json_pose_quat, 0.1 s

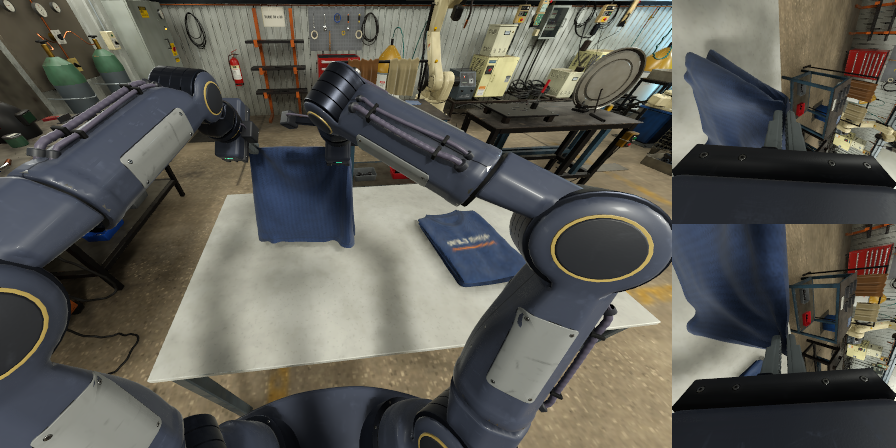R 562 -70 1234, 74 -12 -66, 65 -10 75, 7. L 596 138 1234, 73 -12 -67, 66 -11 74, 4. Base. Camera 55 -9 1468, 73 -8 -68, -10 -99 0
{"right": {"position": [0.562, -0.070, 1.234], "rotation": [0.315, 0.691, 0.593, 0.266], "gripper": 0.007}, "left": {"position": [0.596, 0.138, 1.234], "rotation": [0.309, 0.696, 0.592, 0.263], "gripper": 0.004}, "base": [0.000, 0.000, 0.000]}

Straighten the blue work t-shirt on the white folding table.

{"right": {"position": [0.599, -0.077, 1.234], "rotation": [0.328, 0.666, 0.600, 0.297], "gripper": 0.008}, "left": {"position": [0.622, 0.133, 1.234], "rotation": [0.328, 0.669, 0.598, 0.296], "gripper": 0.001}}
